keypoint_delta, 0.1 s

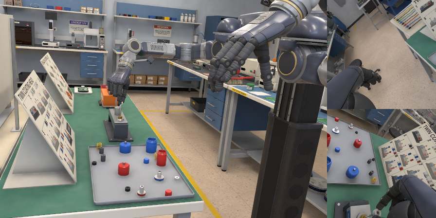R -151 296 1188, 0 100 0, -32 0 -95, 3, tips 15 33 124, 16 58 126, 7 44 69, -10 41 61, -22 40 55. L 155 87 552, 0 100 0, 96 0 27, 96, tips 15 12 123, 21 -106 124, 4 -106 125, -13 -107 122, -28 -104 102. Base. Camera 1314, 2 26 97, 100 -8 0

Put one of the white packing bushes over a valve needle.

R500511499498499497501499505t501505498i501494499m500500501r500500500l500500500 L500500500 B500500500
